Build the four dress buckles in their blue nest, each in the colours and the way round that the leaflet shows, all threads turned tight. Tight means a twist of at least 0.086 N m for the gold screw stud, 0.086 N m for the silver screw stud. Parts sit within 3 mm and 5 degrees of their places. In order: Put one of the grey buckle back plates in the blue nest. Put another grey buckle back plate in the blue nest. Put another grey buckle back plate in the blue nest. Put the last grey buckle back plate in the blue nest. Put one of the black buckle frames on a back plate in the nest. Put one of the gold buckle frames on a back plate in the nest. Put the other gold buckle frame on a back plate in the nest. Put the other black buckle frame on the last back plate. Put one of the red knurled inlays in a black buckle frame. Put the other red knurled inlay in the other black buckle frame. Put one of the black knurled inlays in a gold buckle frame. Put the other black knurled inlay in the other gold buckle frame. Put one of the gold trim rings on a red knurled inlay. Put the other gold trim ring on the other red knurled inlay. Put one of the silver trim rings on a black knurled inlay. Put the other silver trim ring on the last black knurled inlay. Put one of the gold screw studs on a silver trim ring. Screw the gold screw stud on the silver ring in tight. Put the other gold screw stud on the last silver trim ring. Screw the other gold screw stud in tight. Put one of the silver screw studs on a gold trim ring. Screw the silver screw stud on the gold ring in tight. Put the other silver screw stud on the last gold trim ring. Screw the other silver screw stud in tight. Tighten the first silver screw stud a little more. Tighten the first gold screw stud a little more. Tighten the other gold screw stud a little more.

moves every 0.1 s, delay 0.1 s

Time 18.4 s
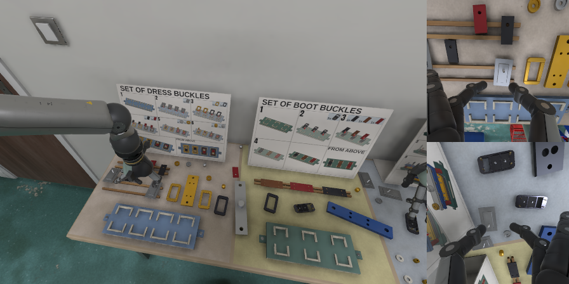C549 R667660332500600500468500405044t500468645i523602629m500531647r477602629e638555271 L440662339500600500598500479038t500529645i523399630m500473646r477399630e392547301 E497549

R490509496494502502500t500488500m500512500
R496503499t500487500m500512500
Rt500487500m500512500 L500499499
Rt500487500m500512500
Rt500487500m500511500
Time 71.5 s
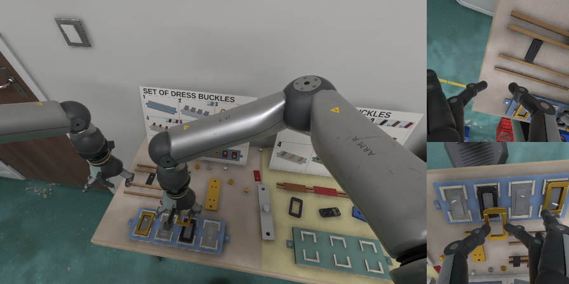C549 R473660311500600500401500514023t500478644i523580644m500519646r477578645e543559321 L417659338500600499600500509037t500528645i523398629m500473646r477398629e378549287 E497549

R468510485 L479499523501494500500
R483508492 L489497515
R495505496 L497498506500499501500
hold
hold
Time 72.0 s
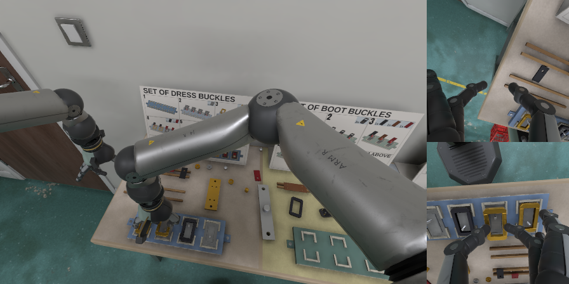C549 R461663306500600500401500514023t500478644i523579644m500519646r477578645e528562316 L409658348500600499599500516037t500528645i523398629m500473646r477398629e381548290 E497549

hold
hold
R501507500
R501514501500501500500
R501514500
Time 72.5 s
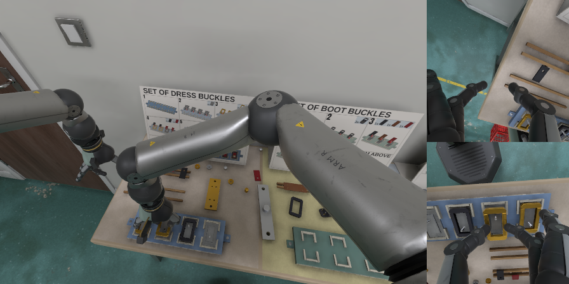C549 R461665306500600500401500514023t500478644i523579644m500519646r477578645e528563316 L408658348500600499599500516037t500528645i523398629m500473646r477398629e380548290 E497549

R501509500
R501504499
hold
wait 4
R502499499
hold
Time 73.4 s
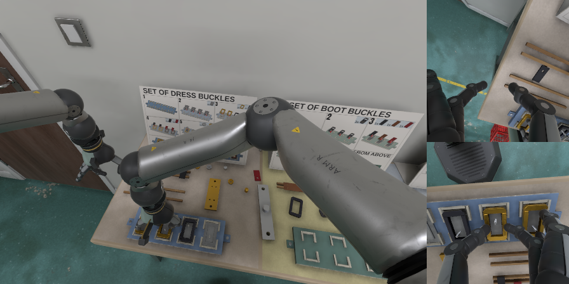C549 R461669306500600500401500515023t500478644i523579644m500519646r477578645e527566315 L408658348500600499599500516037t500528645i523398629m500473646r477398629e380548290 E497549

hold
hold
R501498499t500508497i500501500m500488495r500502499 Lt500497500m500503500
Rt500502499i500510495m500496498r500512494 Lt500495500m500504500
R501497499t500496500i500520487m500505500r500520488 Lm500504500
R501495499t500494501i500519487m500508501 L503499500t500495500m500504500
